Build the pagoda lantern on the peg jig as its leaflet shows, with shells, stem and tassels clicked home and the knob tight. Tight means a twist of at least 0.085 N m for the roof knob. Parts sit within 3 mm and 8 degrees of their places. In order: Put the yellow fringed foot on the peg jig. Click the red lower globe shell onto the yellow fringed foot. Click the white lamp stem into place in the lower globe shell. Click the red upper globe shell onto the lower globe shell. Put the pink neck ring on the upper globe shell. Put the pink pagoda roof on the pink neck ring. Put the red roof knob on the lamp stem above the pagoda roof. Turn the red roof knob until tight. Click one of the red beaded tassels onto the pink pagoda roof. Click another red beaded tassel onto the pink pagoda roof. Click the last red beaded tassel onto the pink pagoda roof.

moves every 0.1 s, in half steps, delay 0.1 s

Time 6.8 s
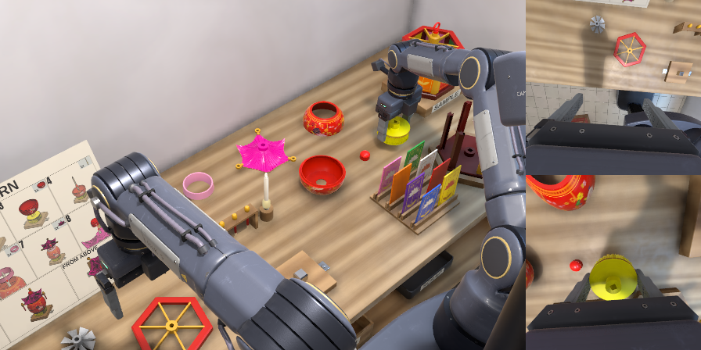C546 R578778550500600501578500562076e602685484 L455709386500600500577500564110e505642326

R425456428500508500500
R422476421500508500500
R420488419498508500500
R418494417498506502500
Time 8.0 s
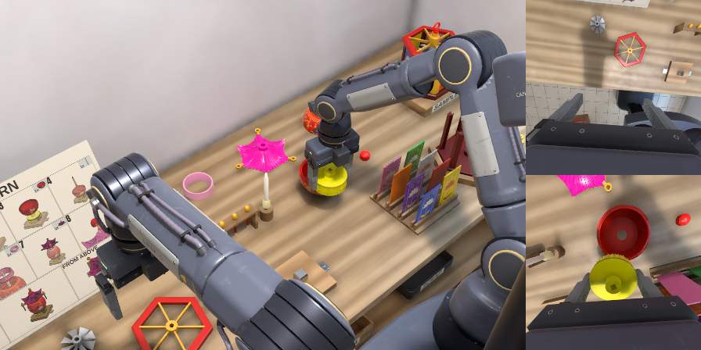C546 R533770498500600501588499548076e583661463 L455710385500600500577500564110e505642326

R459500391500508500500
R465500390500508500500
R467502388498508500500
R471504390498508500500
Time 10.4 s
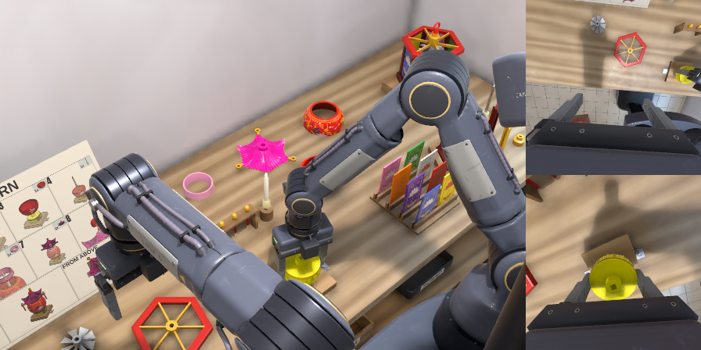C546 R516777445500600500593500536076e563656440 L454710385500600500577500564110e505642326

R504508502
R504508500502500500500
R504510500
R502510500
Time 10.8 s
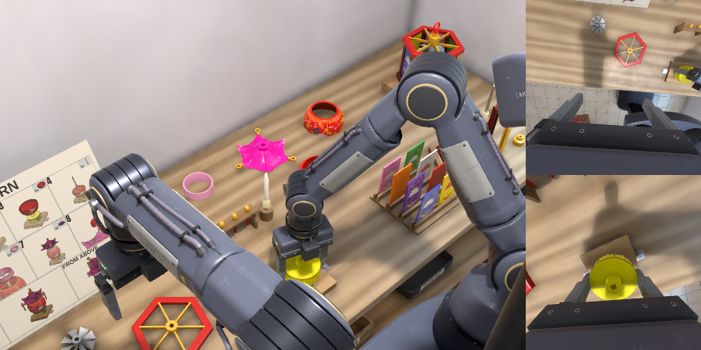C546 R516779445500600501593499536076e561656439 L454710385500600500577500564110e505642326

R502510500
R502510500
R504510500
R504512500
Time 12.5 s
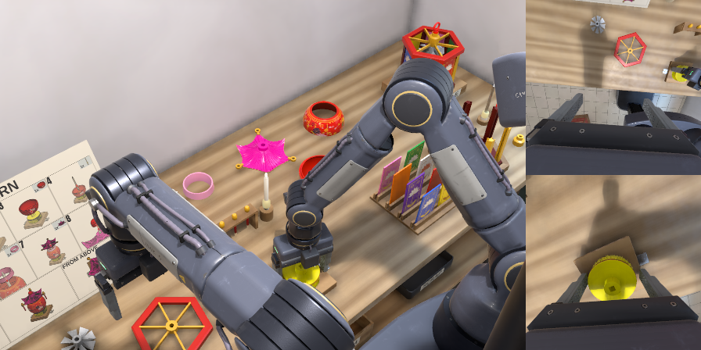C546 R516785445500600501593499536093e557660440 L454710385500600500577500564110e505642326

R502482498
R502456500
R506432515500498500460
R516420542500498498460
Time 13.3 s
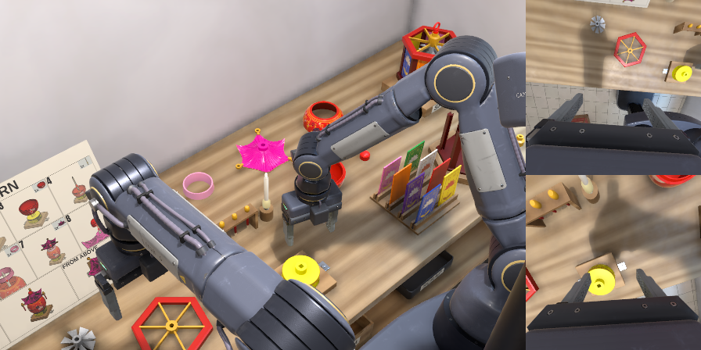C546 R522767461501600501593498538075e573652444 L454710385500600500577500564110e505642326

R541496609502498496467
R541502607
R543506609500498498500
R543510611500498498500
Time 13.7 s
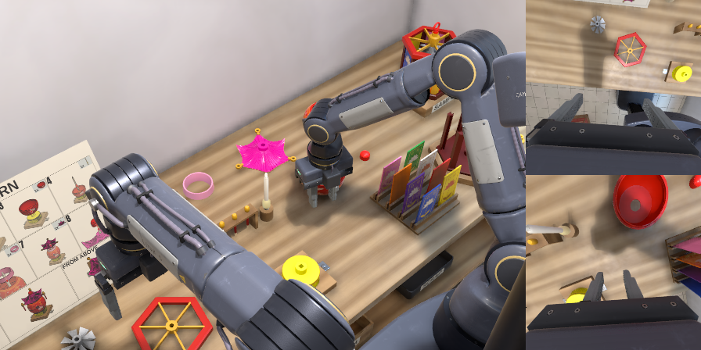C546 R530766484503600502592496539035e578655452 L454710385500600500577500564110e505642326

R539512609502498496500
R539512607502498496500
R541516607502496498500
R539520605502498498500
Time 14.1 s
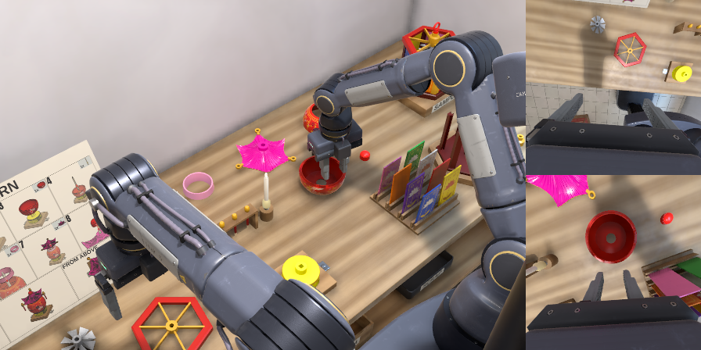C546 R538769507506600502591494540035e580661462 L454710385500600500577500564110e505642326

R533524586502498498500
R522526559
R513520532
R505508513
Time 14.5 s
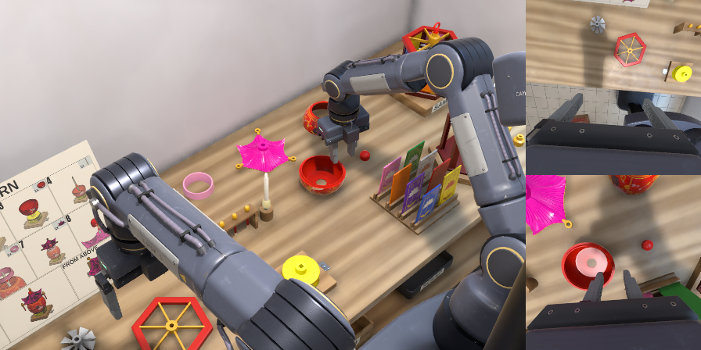C546 R544774523507600503591493542035e581670470 L455710386500600500577500564110e505642326

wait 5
R500498498
hold
hold
hold
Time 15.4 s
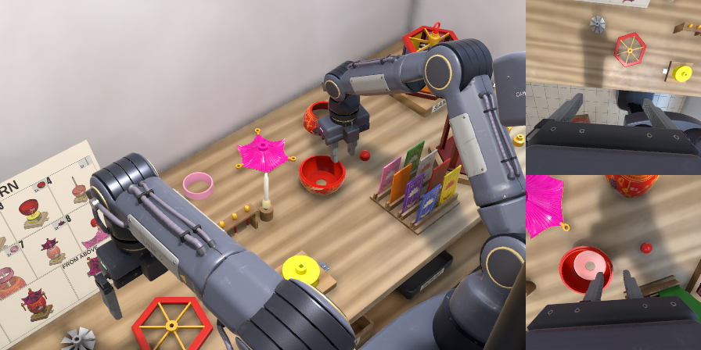C546 R544775524507600504591493542035e581671471 L454710385500600500577500564110e505642326

R498514498500500498500
R498530498
R498536498
R500532498
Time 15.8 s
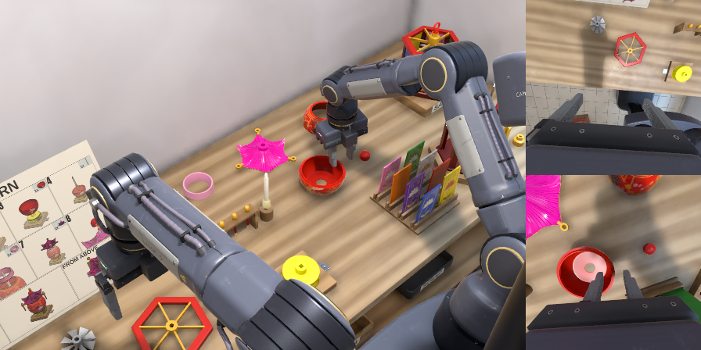C546 R544779523508600503591492542035e579673472 L454710385500600500577500564110e505642326

R502524498500500500500
R502518498
hold
R500502498
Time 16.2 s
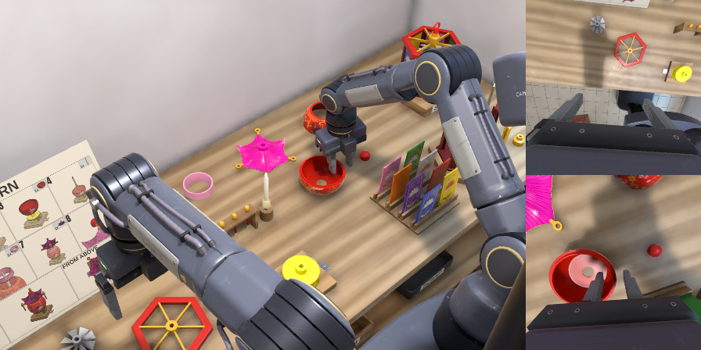C546 R544784523508600503590492542035e578676474 L454710385500600500577500564110e505642326

hold
R502498498500500500465
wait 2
R500500500
hold
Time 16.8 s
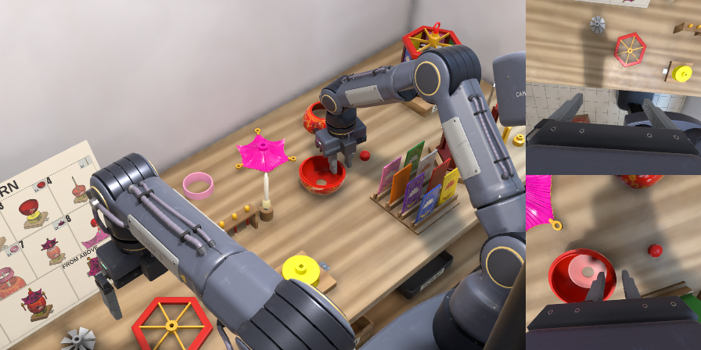C546 R544784523508600503590492542023e578676474 L454710385500600500577500564110e505642326

hold
hold
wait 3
R501472492
R498444482e516466482
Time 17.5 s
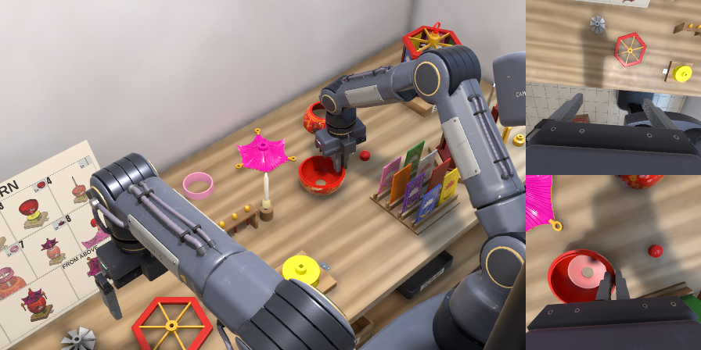C546 R544784523508600503590492542007e578676474 L454710385500600500577500564110e505642326

R491430453
R484436420
R479450397
R479464391
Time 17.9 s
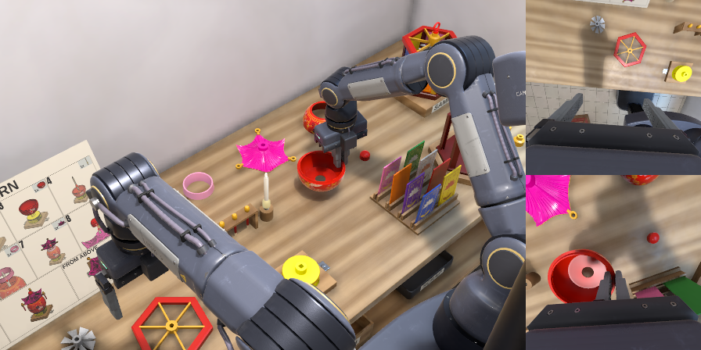C546 R542772514507600504591492542007e581666467 L455709386500600500577500564110e505642326

R477474389
R478478387
R478482387
R478484387
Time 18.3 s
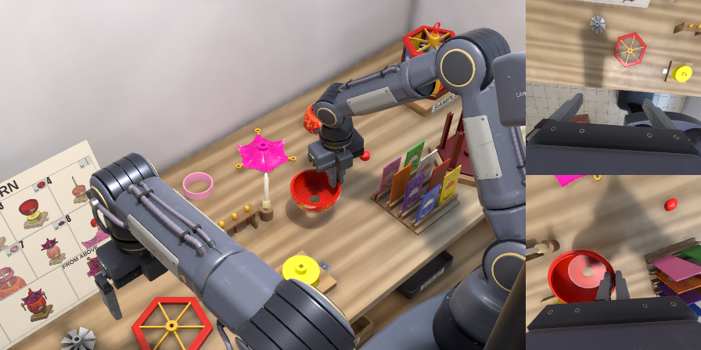C546 R537766491508600504590491542007e581656456 L454710385500600500577500564110e505642326

R478488385
R476490385
R476496385
R479502395
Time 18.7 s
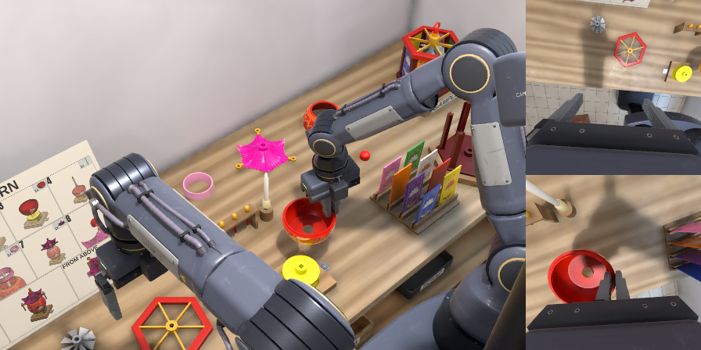C546 R532764468508600504590491542007e580650445 L454710385500600500577500564110e505642326

R486512424
R493520453
R498516480
R501506494
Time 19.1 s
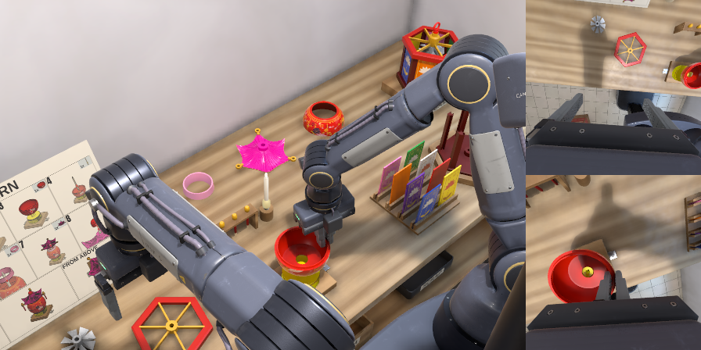C546 R528766451508600504590491542007e575649439 L454710385500600500577500564110e505642326

hold
hold
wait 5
R504500500
hold
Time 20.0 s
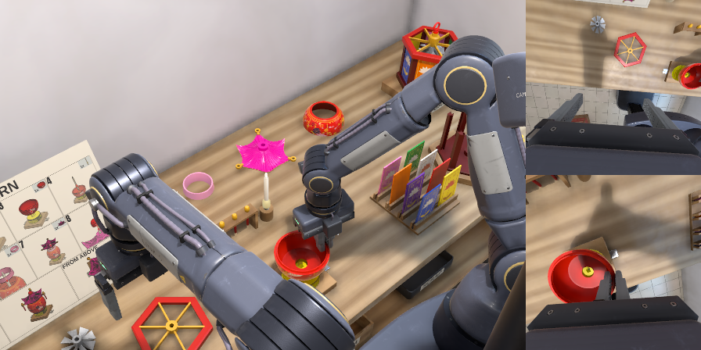C546 R528767450508600503590492542007e574649439 L454710385500600500577500564110e505642326

hold
hold
R502500498
R502504498500500502500
R502508498500500504500
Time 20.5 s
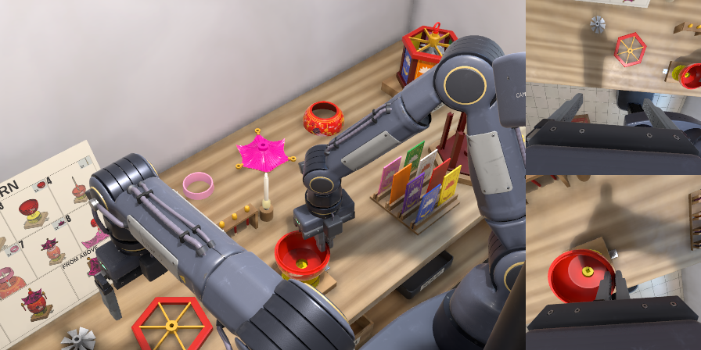C546 R528767451508600503591492542007e574649439 L454710385500600500577500564110e505642326

R502512498
R502512498
R502510500
R502508500
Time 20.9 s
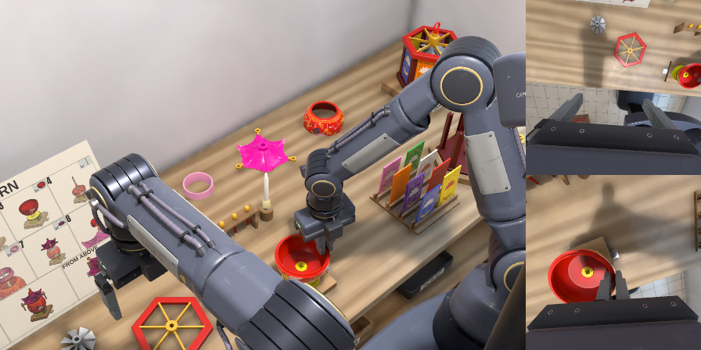C546 R528770450506600503591493542007e574650440 L454710385500600500577500564110e505642326

R502508500
R502510498
R502510498
R502508500
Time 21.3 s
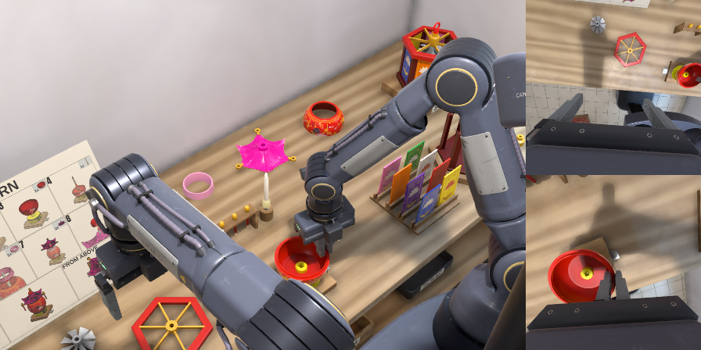C546 R528772450506600503591493542007e572651440 L454710385500600500577500564110e505642326

R502504500
hold
hold
R502500500500500500500
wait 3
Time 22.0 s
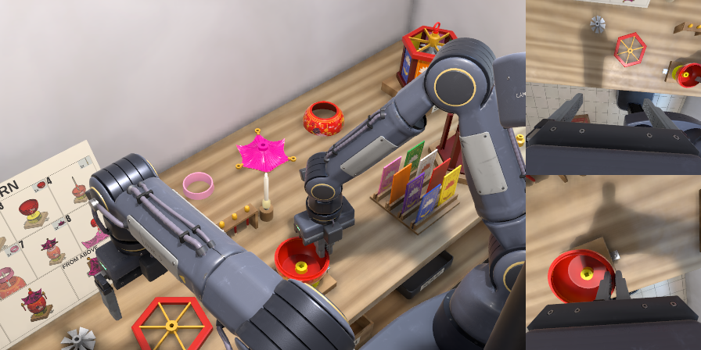C546 R528772450506600503591493542007e572651441 L454710385500600500577500564110e505642327

hold
hold
hold
hold
R502498500500500500527
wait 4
R502500498
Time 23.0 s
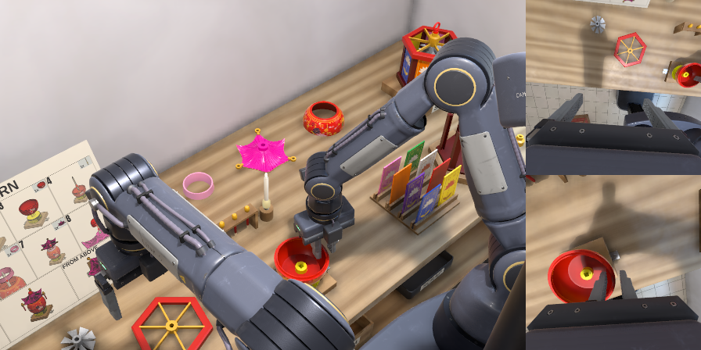C546 R528772451506600502591493542030e572651441 L454710385500600500577500564110e505642326

hold
hold
R502494500
R502476500
R497458506502498500496
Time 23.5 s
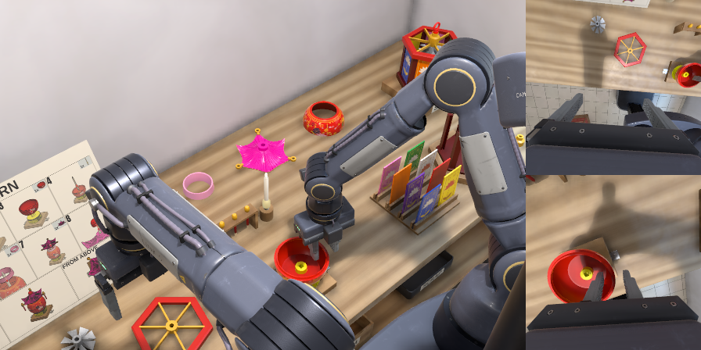C546 R528772450506600503591493542034e572651441 L454710385500600500577500564110e505642326

R483450524504494502500
R469452547506490505500
R455456568505488507500
R448460577505486509500
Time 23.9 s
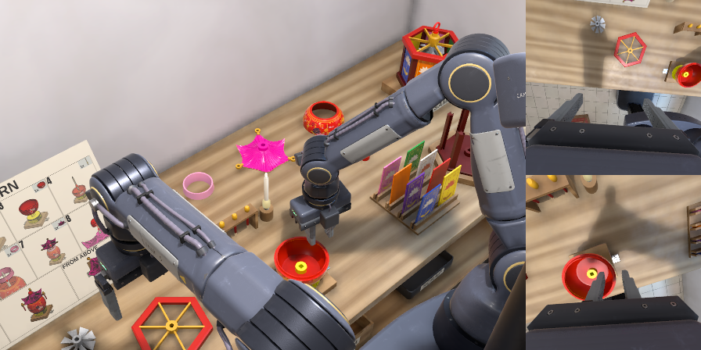C546 R525763455504600505589494545030e577649440 L454710385500600500577500564110e505642326

R446466579505486509500
R443468581507486509500
R443472581507486509500
R443474581507486509500
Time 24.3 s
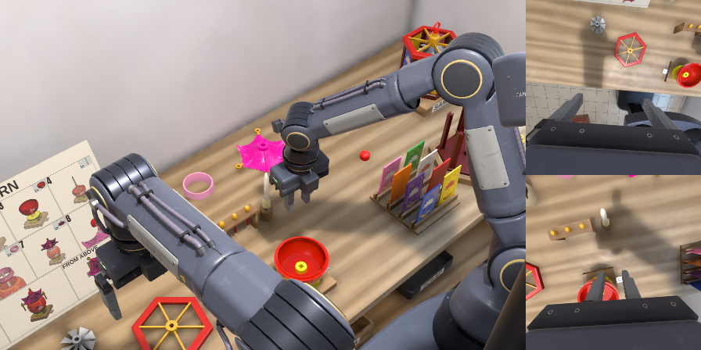C546 R513755472498600509584497554030e575652445 L454710385500600500577500564110e505642326

R443480581505486509500
R450488573505488509500
R466502553505492507500
R479508532504494504500
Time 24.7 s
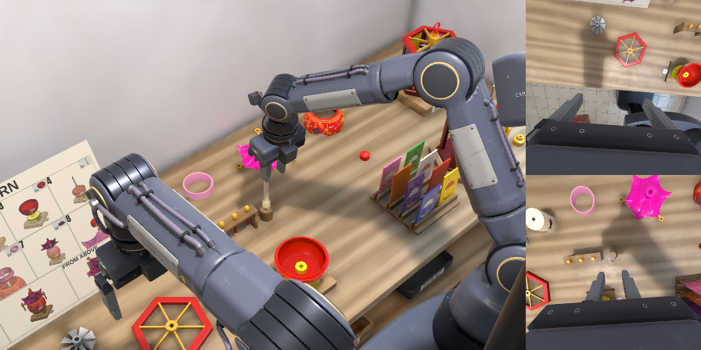C546 R501751489491599512579499562030e570658452 L454710385500600500577500564110e505642326

R489508513
R498502504
hold
hold
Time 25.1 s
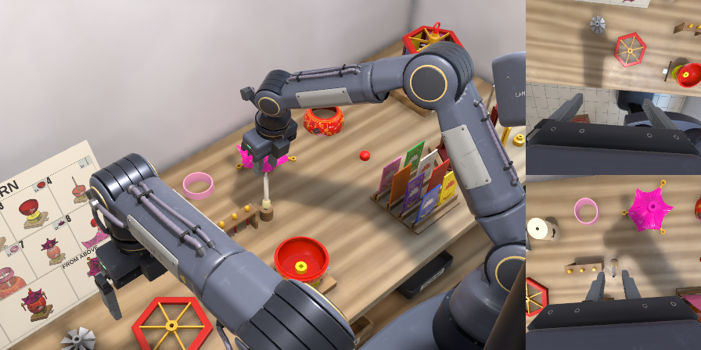C546 R498753493489599513577500564030e568661454 L454710385500600500577500564110e505642326

hold
hold
R502520500
R502540498
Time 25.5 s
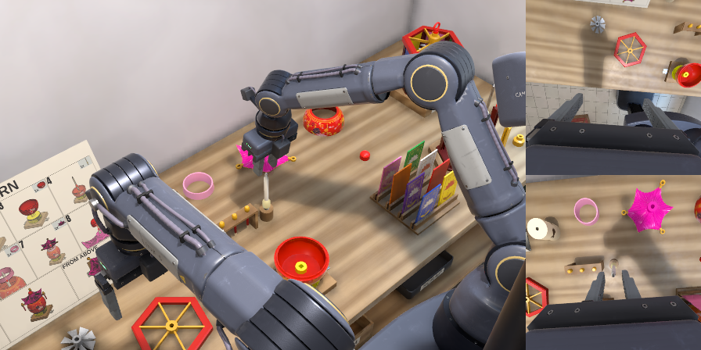C546 R498753493489599513577500564030e568661454 L454710385500600500577500564110e505642326

R502558498
R500558500502500502500
R502554500
R502544498
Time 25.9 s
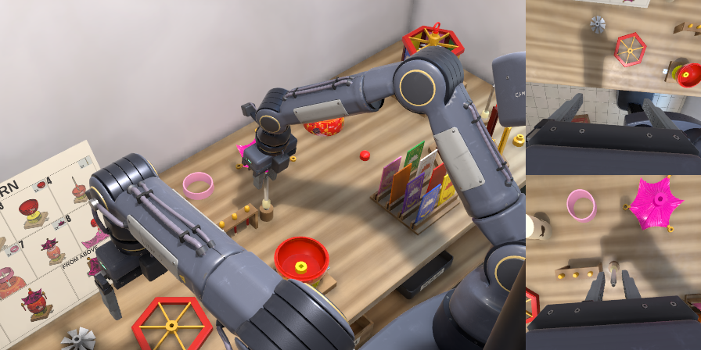C546 R498765493489598514577500564030e565665456 L454710385500600500577500564110e505642326

R502532498
R502524498
R502512500
hold
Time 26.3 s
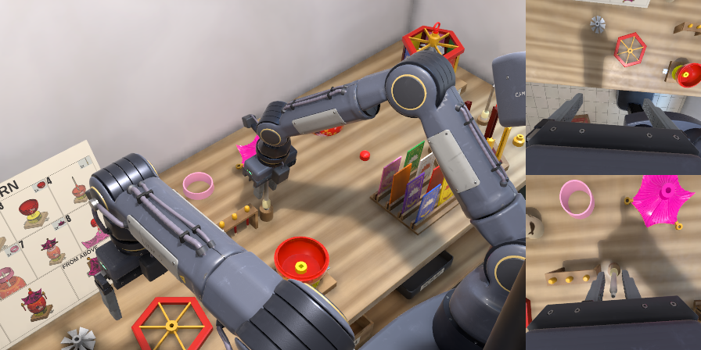C546 R498772493489598514577500564030e562668457 L454710385500600500577500564110e505642326

R502498500
R502498498500500500469
hold
hold
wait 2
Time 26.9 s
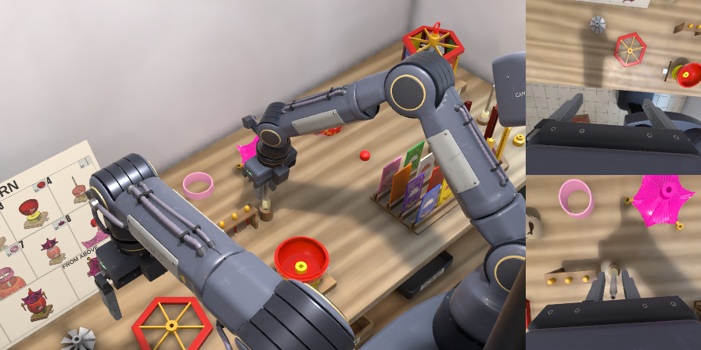C546 R498772493489598514577500564022e562668457 L454710385500600500577500564110e505642326

hold
hold
hold
R502476500
R502450500
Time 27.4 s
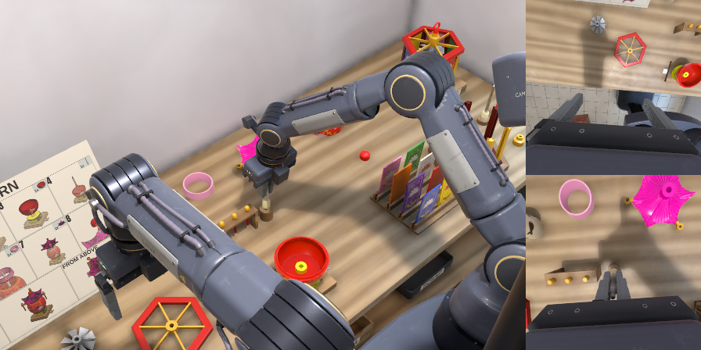C546 R498772493489598514577500564009e562668457 L454710385500600500577500564110e505642326

R502430498
R505422494
R508414479
R516412459
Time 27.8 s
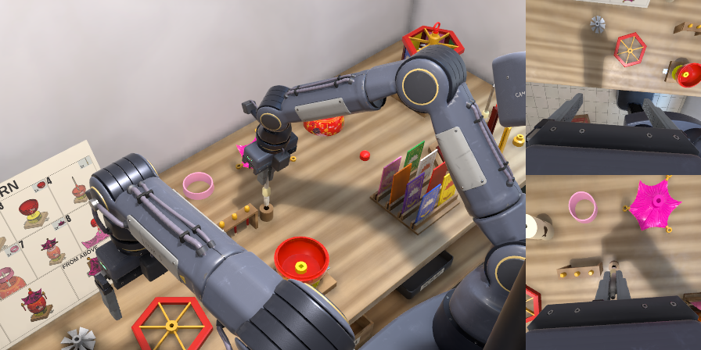C546 R498759493489598514577500564009e566663455 L454710385500600500577500564110e505642326

R525428436
R533446419
R538464405
R540480402
